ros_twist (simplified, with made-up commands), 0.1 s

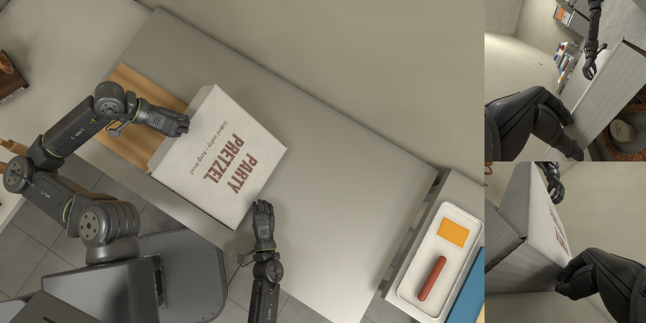R 397 225 39, 6 73 -68, 5 68 73, 3, tips 13 31 105, 18 45 105, 3 47 105, -11 48 103, -23 49 92. L 220 448 238, 39 15 -91, -73 66 -21, 31, tips 8 5 105, 17 -37 101, 4 -42 103, -11 -46 102, -23 -48 92. Base. Camera 335 149 1153, 4 20 -98, 99 -17 0

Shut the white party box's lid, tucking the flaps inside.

right_twist: {linear: {x: -0.003, y: 0.000, z: 0.002}, angular: {x: 0.00, y: 0.00, z: 0.00}}
right_gripper: {position: 0.004}
right_thumb: {thumb_x: 0.000, thumb_y: 0.000, thumb_z: 0.000}
right_index: {index_x: 0.000, index_y: 0.000, index_z: 0.000}
right_middle: {middle_x: 0.000, middle_y: 0.000, middle_z: 0.000}
right_ring: {ring_x: 0.000, ring_y: 0.000, ring_z: 0.000}
right_little: {little_x: 0.000, little_y: 0.000, little_z: 0.000}
left_twist: {linear: {x: 0.000, y: 0.000, z: 0.000}, angular: {x: 0.00, y: 0.00, z: 0.00}}
left_gripper: {position: 0.040}
left_thumb: {thumb_x: 0.000, thumb_y: 0.000, thumb_z: 0.000}
left_index: {index_x: -0.005, index_y: -0.027, index_z: 0.005}
left_middle: {middle_x: -0.009, middle_y: -0.019, middle_z: 0.015}
left_ring: {ring_x: 0.000, ring_y: 0.000, ring_z: 0.000}
left_little: {little_x: 0.000, little_y: 0.000, little_z: 0.000}
cmd_vel: {linear: {x: 0.000, y: 0.000}, angular: {z: 0.00}}
